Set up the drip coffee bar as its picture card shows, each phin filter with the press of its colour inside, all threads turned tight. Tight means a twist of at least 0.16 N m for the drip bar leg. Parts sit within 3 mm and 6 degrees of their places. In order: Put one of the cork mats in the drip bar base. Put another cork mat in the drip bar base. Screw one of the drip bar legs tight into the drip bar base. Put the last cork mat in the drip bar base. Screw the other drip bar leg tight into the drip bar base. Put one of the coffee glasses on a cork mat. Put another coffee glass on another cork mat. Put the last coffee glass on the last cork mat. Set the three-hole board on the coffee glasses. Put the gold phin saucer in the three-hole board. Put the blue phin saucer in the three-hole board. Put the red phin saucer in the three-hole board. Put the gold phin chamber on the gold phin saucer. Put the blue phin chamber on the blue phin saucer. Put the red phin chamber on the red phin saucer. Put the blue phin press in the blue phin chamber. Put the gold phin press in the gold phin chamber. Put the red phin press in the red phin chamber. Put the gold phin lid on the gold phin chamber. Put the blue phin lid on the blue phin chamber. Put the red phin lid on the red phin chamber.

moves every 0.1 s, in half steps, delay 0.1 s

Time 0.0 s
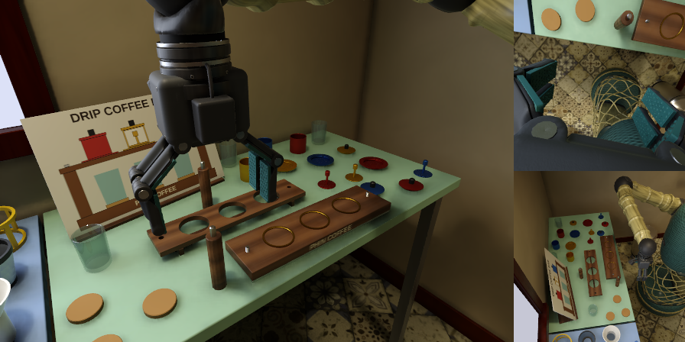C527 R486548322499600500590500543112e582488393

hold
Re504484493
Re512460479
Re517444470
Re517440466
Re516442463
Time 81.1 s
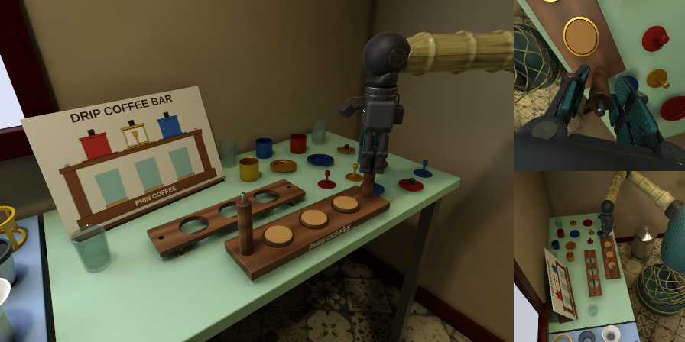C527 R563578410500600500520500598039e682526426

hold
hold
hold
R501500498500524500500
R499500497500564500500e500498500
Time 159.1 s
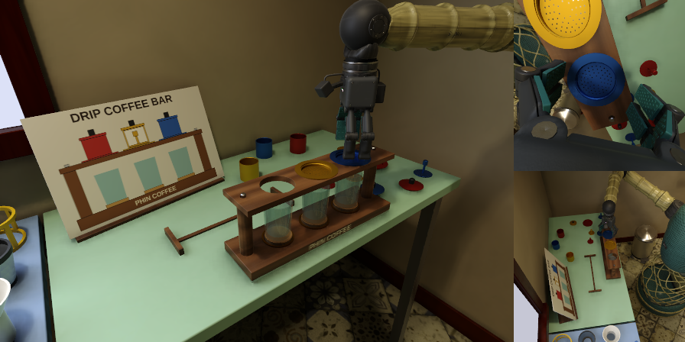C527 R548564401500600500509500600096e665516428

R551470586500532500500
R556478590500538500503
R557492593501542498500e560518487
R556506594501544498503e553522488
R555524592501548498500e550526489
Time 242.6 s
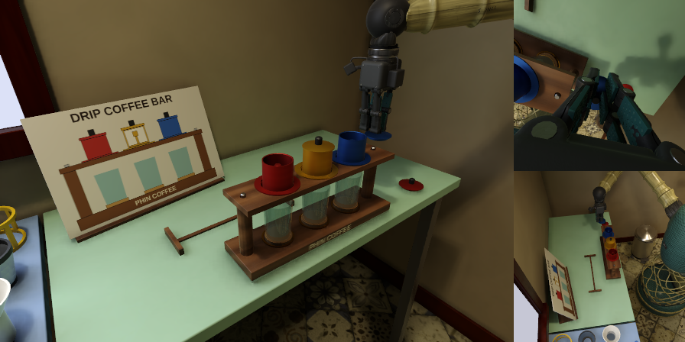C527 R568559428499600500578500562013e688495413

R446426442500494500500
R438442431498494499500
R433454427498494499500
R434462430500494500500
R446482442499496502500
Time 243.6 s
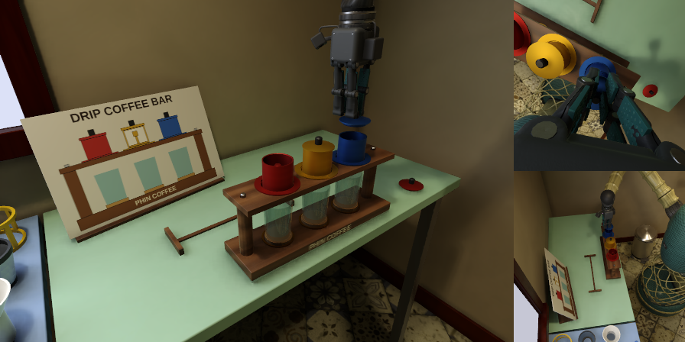C527 R545544403500600500574500568013e665478410

hold
R502498501
R502502501
R500518500
R500532500
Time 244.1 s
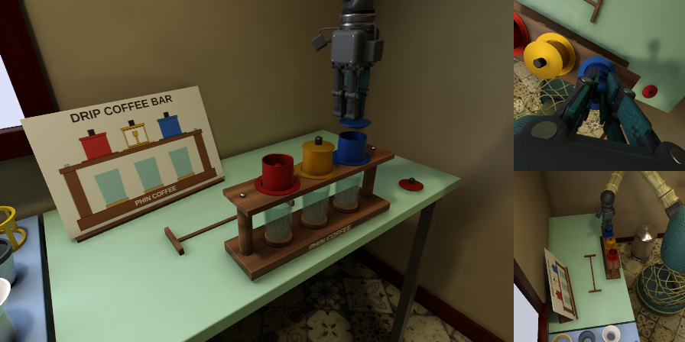C527 R545545403500600500573500568013e665478411

R499530502
R500520500
R501514498
R499510497500500500511
R498506499
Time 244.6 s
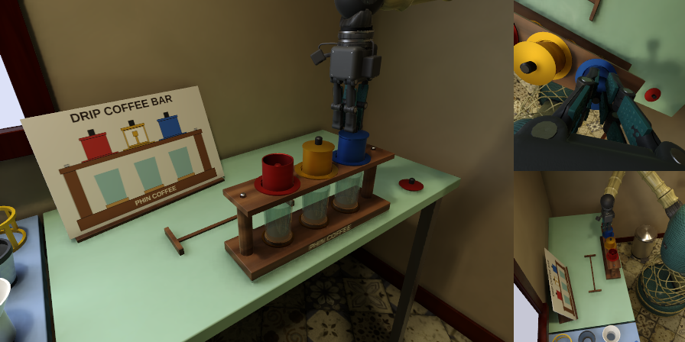C527 R546551403500600500573500568013e664480412

hold
hold
hold
hold
R500480500
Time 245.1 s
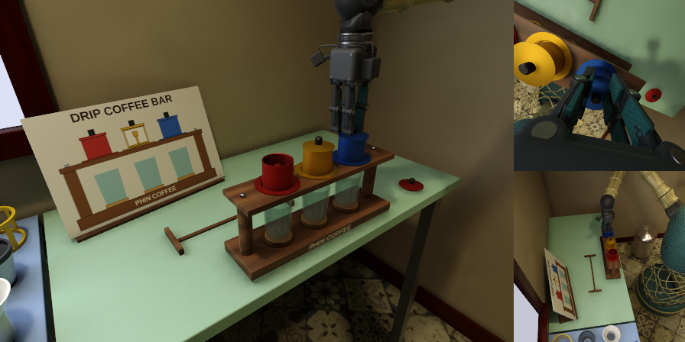C527 R545552403500600500573500568024e664480412

R500464500
R501462498
R501472498
R498486499
R498496499
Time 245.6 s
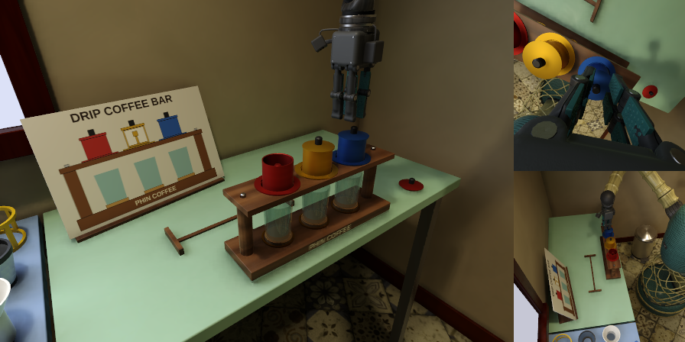C527 R546545403500600500573500568024e665478411

hold
hold
Re501490494
Re499470479
Re496454467
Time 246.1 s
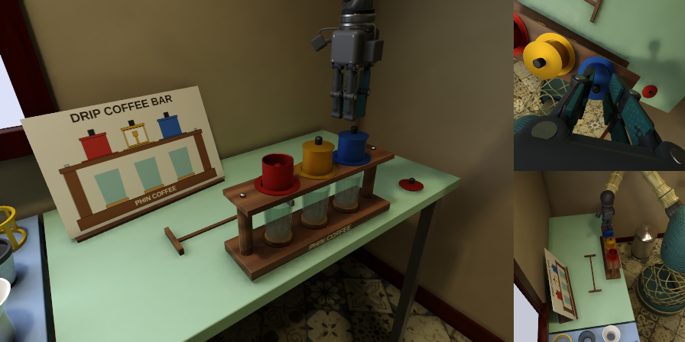C527 R546545403500600500573500568024e665477410

Re494448462
Re494448459
Re492448458
Re490448457
Re486448455
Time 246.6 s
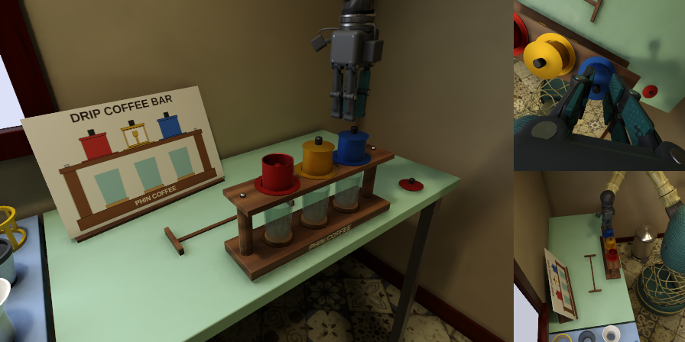C527 R546544403500600500573500568024e663464400

Re487456458
hold
hold
hold
R519492512500502500503
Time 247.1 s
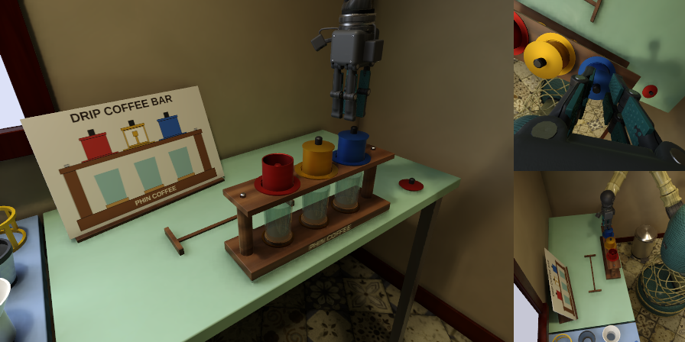C527 R546544403500600500573500568024e661456393

R544482524500506500506e547506494
R570478539500510500500e572512491
R587482550500512500506e590534502
R592496554500514500500e594546508
R593514555501516498506
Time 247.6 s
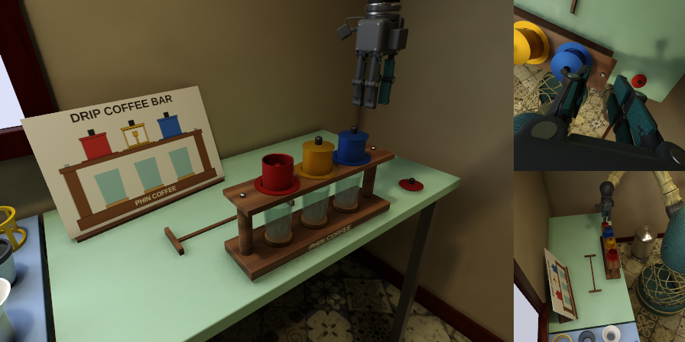C527 R562540413499600500578501562036e676460392

R592536552501520498500
R583554548501520498506
R574572543501520498500
R564586538501520498500e546542507
R556592532501520498500
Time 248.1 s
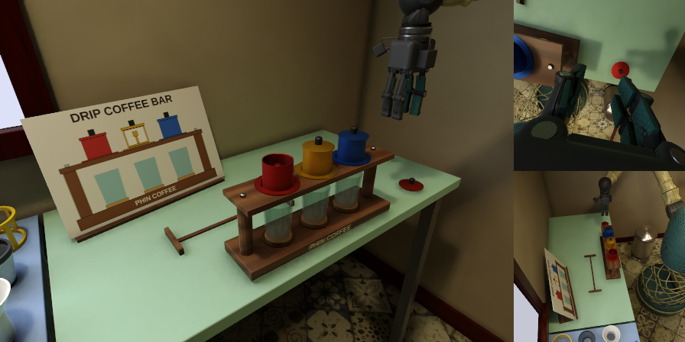C527 R584554426499600500588501548049e697474394

R551594527501520498500
R551596527501518498500
R548594528501516498500
R540588522500512500500
R529578514502508501500
